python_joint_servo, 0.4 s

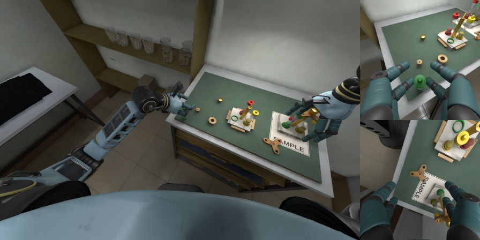R joints 59 92 -51 115 -84 100 -158, 367 -421 182, -5 0 -100, 100 1 -5, 96, tips 18 -56 132, 19 56 132, -19 56 131, -19 -56 132. L joints 24 25 -37 122 -140 70 -90, 480 -5 126, 47 -62 -63, -80 -61 0, 39, tips 19 28 131, 19 -27 131, -19 -18 131, -19 18 131. Torso joints 725. Base. Camera 122 3 552, 54 3 -84, 6 -100 0
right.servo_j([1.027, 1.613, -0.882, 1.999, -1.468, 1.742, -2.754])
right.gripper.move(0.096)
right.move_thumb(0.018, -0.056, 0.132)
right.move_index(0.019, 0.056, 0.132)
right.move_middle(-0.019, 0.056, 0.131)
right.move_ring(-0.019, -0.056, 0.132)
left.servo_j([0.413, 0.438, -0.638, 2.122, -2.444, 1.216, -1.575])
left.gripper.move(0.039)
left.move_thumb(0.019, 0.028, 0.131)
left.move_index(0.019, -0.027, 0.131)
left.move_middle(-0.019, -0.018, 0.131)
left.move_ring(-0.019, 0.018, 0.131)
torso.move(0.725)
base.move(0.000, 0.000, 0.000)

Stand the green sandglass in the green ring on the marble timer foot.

right.servo_j([1.026, 1.614, -0.884, 1.998, -1.469, 1.739, -2.756])
right.gripper.move(0.064)
right.move_thumb(0.018, -0.038, 0.121)
right.move_index(0.019, 0.039, 0.121)
right.move_middle(-0.019, 0.038, 0.120)
right.move_ring(-0.019, -0.039, 0.121)
left.servo_j([0.622, 0.273, -0.679, 2.066, -2.418, 1.398, -1.519])
left.gripper.move(0.038)
left.move_middle(-0.019, -0.008, 0.128)
left.move_ring(-0.019, 0.008, 0.128)
